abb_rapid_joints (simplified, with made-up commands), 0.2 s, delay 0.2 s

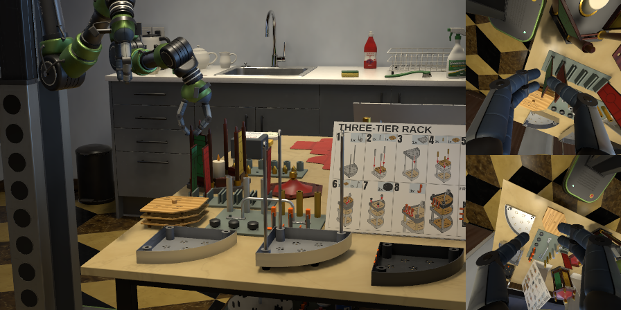R joints 22 3 137 -25 -104 -155, 402 -400 416, 0 0 -100, -49 87 0, 45, tips 0 -31 145, 12 31 147, -12 31 147. L joints -40 7 94 -26 -82 -120, 449 -61 211, -11 -11 -99, 94 32 -14, 10, tips 0 14 145, 12 -13 147, -12 -13 147. Torso joints 836. Base. Camera 1208 -2120 639, -29 93 -22, 96 29 -2
T_ROB_R: MoveAbsJ [22.1,2.6,136.6,-24.6,-104.3,-155.1], v10, fine, tool0;
T_ROB_R: g_MoveTo 44.8;
T_ROB_R: Set_thumb [0.0,-31.4,145.2];
T_ROB_R: Set_index [11.5,30.5,146.7];
T_ROB_R: Set_middle [-11.5,30.5,146.7];
T_ROB_L: MoveAbsJ [-40.5,7.5,94.0,-25.6,-82.2,-119.6], v10, fine, tool0;
T_ROB_L: g_MoveTo 9.8;
T_ROB_L: Set_thumb [0.0,13.9,145.0];
T_ROB_L: Set_index [11.5,-13.3,146.6];
T_ROB_L: Set_middle [-11.5,-12.8,146.8];
Set_torso [836.1];
Set_base [0.0,0.0,0.0];

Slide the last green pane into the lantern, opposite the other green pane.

T_ROB_R: MoveAbsJ [22.1,2.6,136.7,-24.6,-104.3,-155.1], v10, fine, tool0;
T_ROB_R: g_MoveTo 45.1;
T_ROB_R: Set_thumb [0.0,-31.7,145.2];
T_ROB_R: Set_index [11.5,30.2,146.1];
T_ROB_R: Set_middle [-11.5,30.2,146.1];
T_ROB_L: MoveAbsJ [-43.2,13.7,84.3,-23.5,-76.1,-131.3], v200, fine, tool0;
T_ROB_L: g_MoveTo 10.5;
T_ROB_L: Set_thumb [0.0,14.3,145.2];
T_ROB_L: Set_index [11.5,-13.4,146.8];
T_ROB_L: Set_middle [-11.5,-13.3,146.9];
